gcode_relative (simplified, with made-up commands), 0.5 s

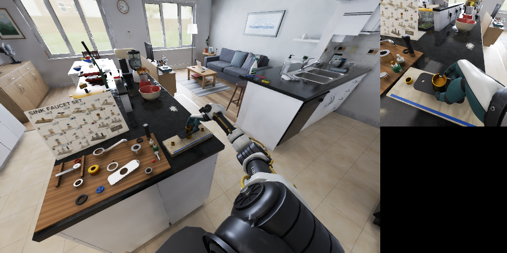R 528 -482 93, 10 53 -84, 99 -14 3, 28, tips 15 16 124, 16 72 126, 6 46 63, -10 43 56, -22 41 51. Base. Head -42 38. Camera 58 -64 624, 58 -52 -63, -67 -74 0

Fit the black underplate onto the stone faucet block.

G91 G1 X0.4 Y-0.1 Z-34.3 A-0.2 B-0.3 C0.0 S12.5
